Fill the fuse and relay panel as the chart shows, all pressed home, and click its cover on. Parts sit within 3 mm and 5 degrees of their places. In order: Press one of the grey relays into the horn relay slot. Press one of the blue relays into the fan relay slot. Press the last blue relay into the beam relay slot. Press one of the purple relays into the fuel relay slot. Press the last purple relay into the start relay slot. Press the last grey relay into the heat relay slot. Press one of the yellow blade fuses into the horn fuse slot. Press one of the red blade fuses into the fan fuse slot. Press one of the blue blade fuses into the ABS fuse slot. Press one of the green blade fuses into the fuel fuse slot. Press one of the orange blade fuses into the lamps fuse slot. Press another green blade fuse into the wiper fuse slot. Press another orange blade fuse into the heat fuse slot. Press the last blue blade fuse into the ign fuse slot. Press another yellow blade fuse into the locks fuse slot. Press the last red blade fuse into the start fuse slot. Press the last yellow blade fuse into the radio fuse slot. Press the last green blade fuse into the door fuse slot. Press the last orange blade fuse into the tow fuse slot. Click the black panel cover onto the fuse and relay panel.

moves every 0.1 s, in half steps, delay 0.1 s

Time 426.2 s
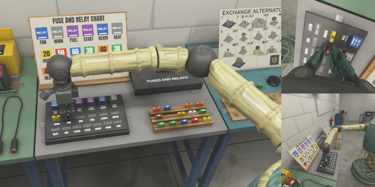C546 R443720429500600500480500598022e562661442

R580470514500500500518
R607480521e599490557
R618490521e612498557
R622496520e616498552
R624498521e619498547
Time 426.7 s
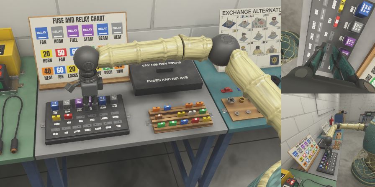C546 R468714433499600500480500598022e583657454

R626498521e619502540
R628500522e619506534
R625502523
R625500523
R624500521
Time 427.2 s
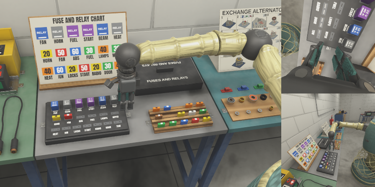C546 R501714440499600500480500598040e615657465

R624502521e622506507
R624504521e624512502
R616510520e613514496
R600514517
R574522512
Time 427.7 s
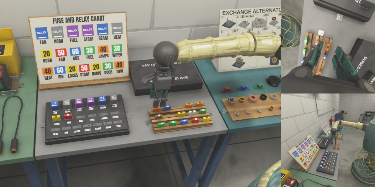C546 R533715445499600500480500598040e649658466

R546528507
R524524504
R508512501
hold
hold
